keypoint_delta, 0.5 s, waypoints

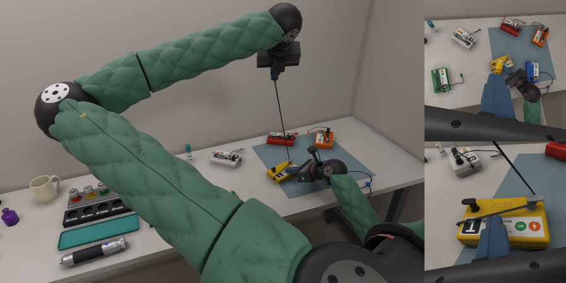R 258 801 982, -63 44 64, 71 -1 71, 0. L 158 323 840, 4 81 58, 100 0 -7, 0. Camera 845, -4 54 84, 100 8 0

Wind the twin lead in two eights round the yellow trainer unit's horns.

R499506501497504495504504501 L468575409500505493500505493
